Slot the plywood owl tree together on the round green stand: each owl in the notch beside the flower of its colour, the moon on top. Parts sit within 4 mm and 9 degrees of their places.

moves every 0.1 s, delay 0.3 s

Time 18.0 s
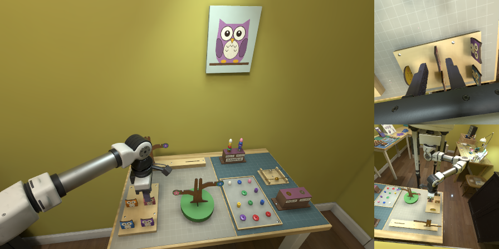C530 R461637343500600500512500401034e409572269

hold
hold
hold
hold
hold
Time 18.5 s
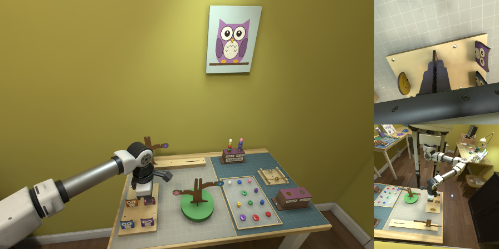C530 R461643342500600500512500401003e409576270

R500488500
R501476500500498500500
R506470500500489500500
R512473499500479500500
R518476499500472500500
R521478499499469500500
R524479500499469499500
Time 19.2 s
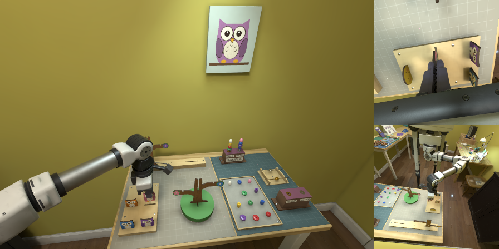C530 R463634343500600500522500402003e409572269

R524480500500469499500e509485512
R524480500500469500500
R524479499500469500500
R524480499500469500500
R525481499500469499500e513482512
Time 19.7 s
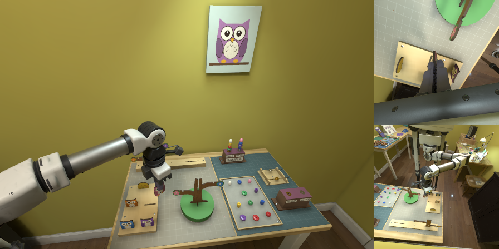C530 R474623342500600501569500427003e413562274

R526482500500469499500e510495516
R526485500500469500500e511497518
R525495500499471500500e510500518
R521505500499474500500e507508517
R513512500500481500500e503512512
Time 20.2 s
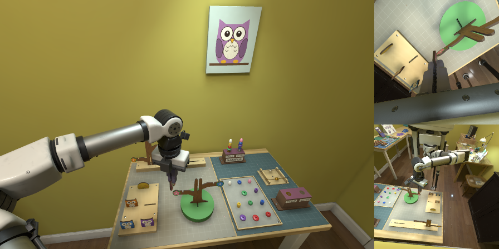C530 R487613342500600501596500473003e419554281

R505513500500488500500e500510506
R501508499500494500500e499503501
R500503499
hold
hold
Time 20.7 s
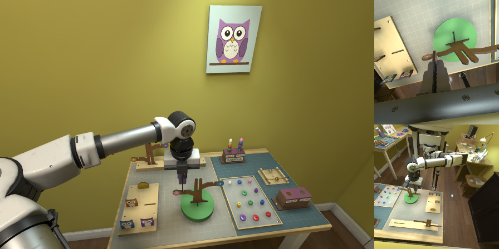C530 R494616342500600501600500507003e422557288

R500501500
R500503500
R500504500
R500505500
R500506500
R500507500
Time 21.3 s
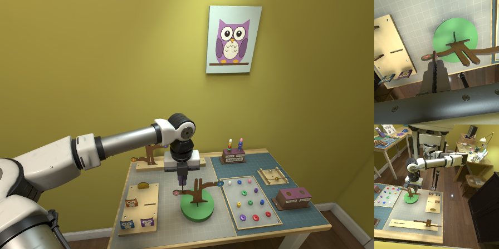C530 R494617342500600500600500508003e422557288

R500509500
R500511500
R500511500
R500509500
R500506500
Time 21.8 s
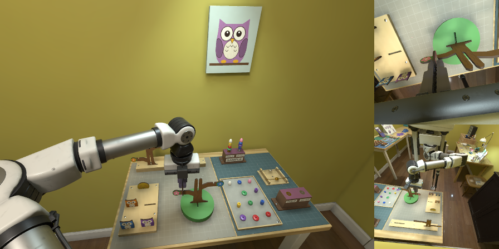C530 R494621342500600500600500508003e422559288

hold
hold
R501501500500500499512
hold
hold
hold
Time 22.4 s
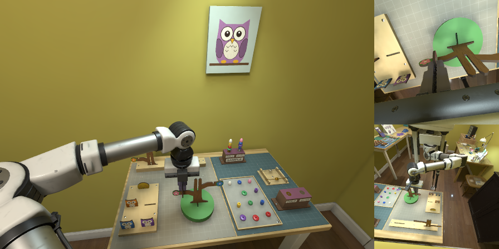C530 R494624342499600501600501508003e421560289

hold
R500500500
R500494500500500500518
R500482500
R495472505500507501500
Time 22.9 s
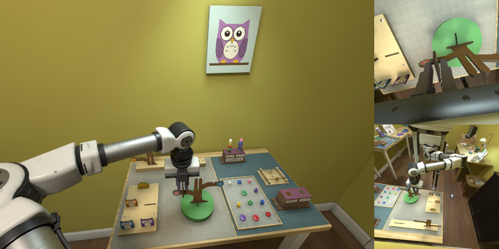C530 R494624342500600501600500508015e421561289

R488468515500518501500
R480472525500526500500
R475479533500529500500
R471485537500530500500
R470488539500531500500
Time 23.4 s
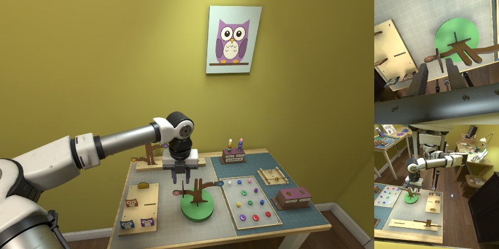C530 R492615345499600501600501497033e422558288

R469489540501531500500
R469489539501532501500
R469489539501531501500
R470489539501531501500
R469490540501531501500
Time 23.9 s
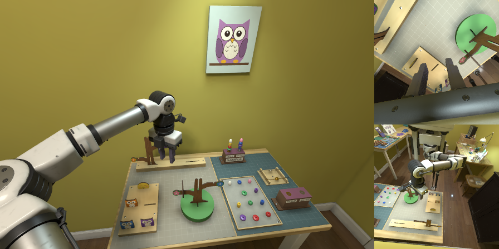C530 R478606362501600500585499448033e423561292

R469489540501531501500
R470490538500530501500
R472491536500528501500
R477496529501523501500
R485503519501516501500
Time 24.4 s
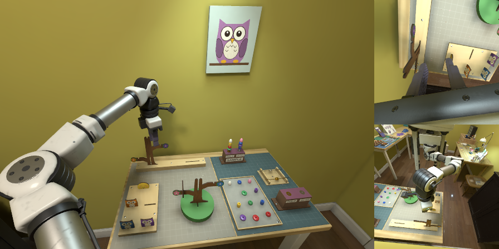C530 R462601382500600500546500411033e430563300

R492506510501509501500
R498504504
R500501501501501500500
hold
hold
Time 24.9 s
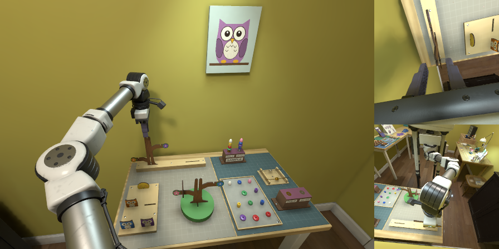C530 R452600394500600499513499401033e438563308

R501508500
R501517499
R501523499
R500523499500500500467
R501519500
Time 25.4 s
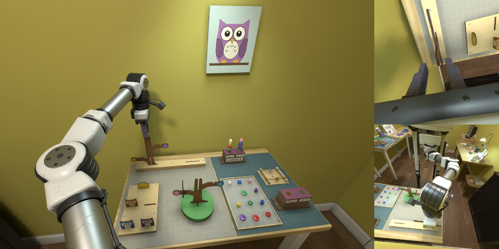C530 R452601394500600500512500401033e437564308

R500515499
R500508500
hold
hold
hold
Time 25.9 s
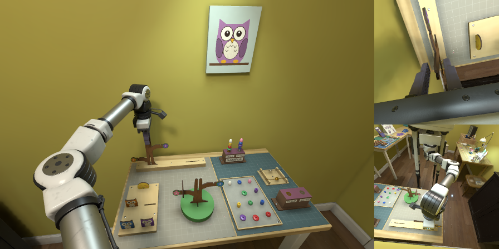C530 R452611394500600500512500401019e435569307

hold
R500488500
R500475500
R501458500500499500500
R503451497500495500500
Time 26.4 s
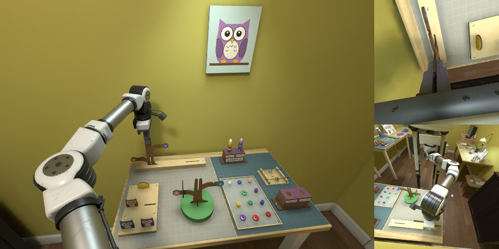C530 R452612394500600500512500401004e434569307

R515453487500486500500
R527462474500476500500
R536471466500471500500
R539475463499470499500
R540477462499470499500
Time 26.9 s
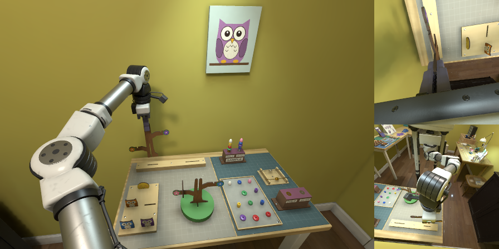C530 R456591390500600500525500403004e438559307

R540477462499470499500
R540477462499469499500e499483488
R540478462499469499500
R540478463499470500500
R540477463500470500500
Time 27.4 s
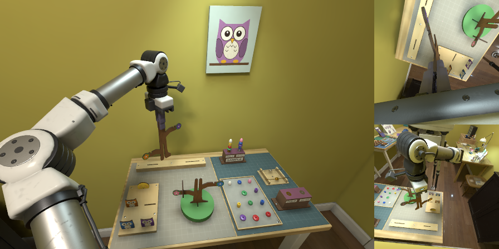C530 R476578372500600501570501428004e434550298

R541479462500469500500e507480492
R540482462500470499500e507488498
R538493465499472499500e505499505
R533503469499475499500e504500504
R521513480499481500500e501501502
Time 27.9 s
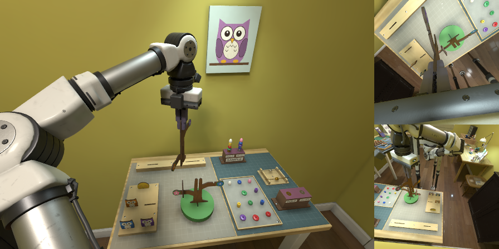C530 R496567354499600501597501474004e436539293

R509516491499488500500
R502512498500494499500
R500505500
hold
hold
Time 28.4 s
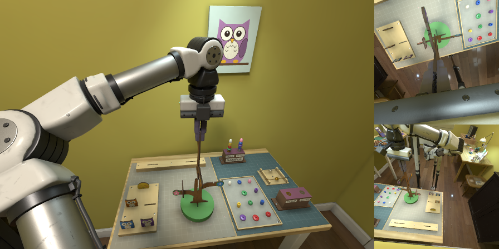C530 R507570343499600500600501507004e438538294

R501501500
R501502500
R501503500
R500505500
R500512500
R500519500
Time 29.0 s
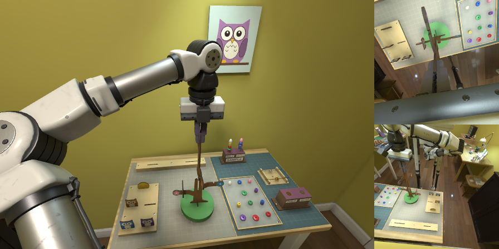C530 R508571343500600501600500508004e437539293

R500524499
R500526500
R500525500
R500522500
R500518500
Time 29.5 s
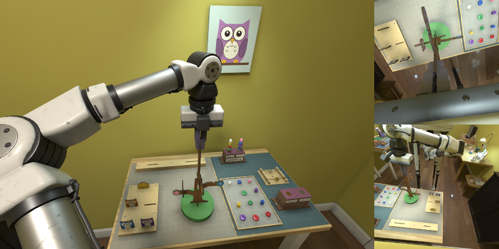C530 R508578343500600501600500508004e435541294

R500516499
R500515499
R500515500
R500515500
R500516500
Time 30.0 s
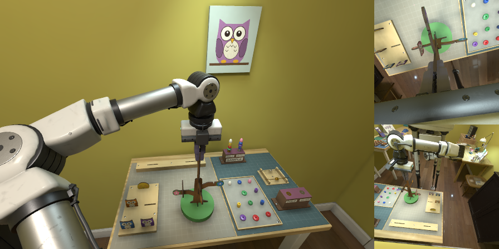C530 R508589343500600501600500508004e433545294

R500518500
R500522500
R500522500
R500519500
R500511500
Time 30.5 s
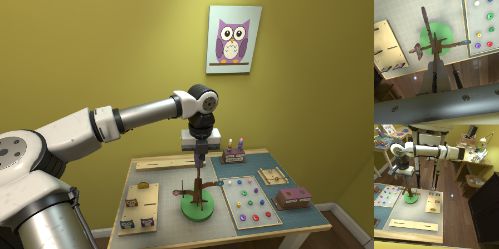C530 R508597343500600501600500508004e432548295

R500504500
hold
hold
R500501500
R500502500
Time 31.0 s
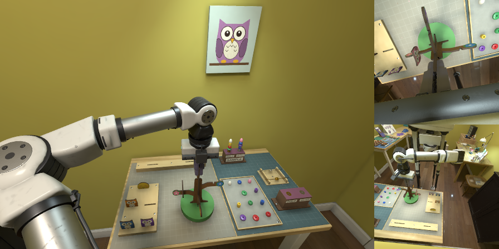C530 R508605343500600501600500508004e431551296

R500503500
R500503500
R500505500
R500507500
R500509500e499506502
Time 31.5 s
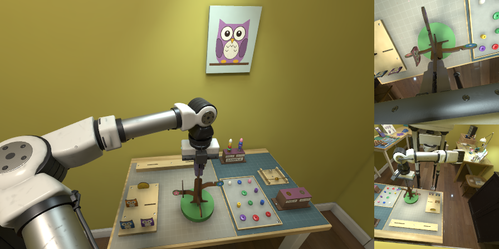C530 R508606343500600501600500508004e431552296

R500509500e499508503
R500506500
hold
hold
R500501500500500500512
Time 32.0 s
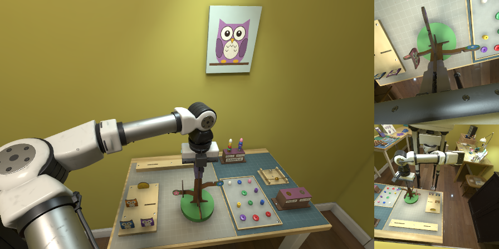C530 R508609343500600501600500508004e430554297

hold
hold
hold
hold
hold
R500493500500500500517
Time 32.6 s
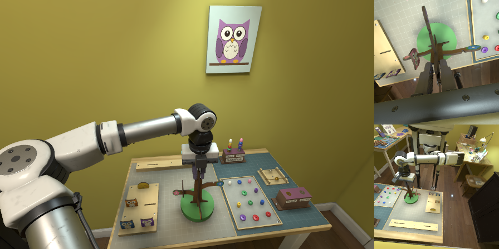C530 R508610343500600501600500508016e430554297

R500480500
R497464500502505500500
R493450501504514500500
R479456501507523500500
R460476501508529499500
